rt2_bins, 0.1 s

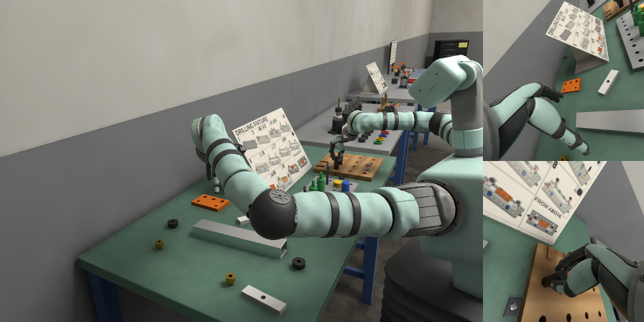R 637 -298 70, 0 0 -100, 98 -20 0, 16, tips 13 24 104, 20 51 105, 5 54 105. L 570 392 194, 0 0 -100, -87 50 0, 81, tips 13 10 103, 18 -89 104, 3 -90 105. Base. Camera -171 914 589, 72 -61 -34, -66 -75 -4

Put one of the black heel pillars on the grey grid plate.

0 128 128 128 128 128 128 255 128 128 128 128 128 128 128 128 128 128 128 128 128 128 128 0 128 128 128 128 128 128 128 128 128 128 128 128
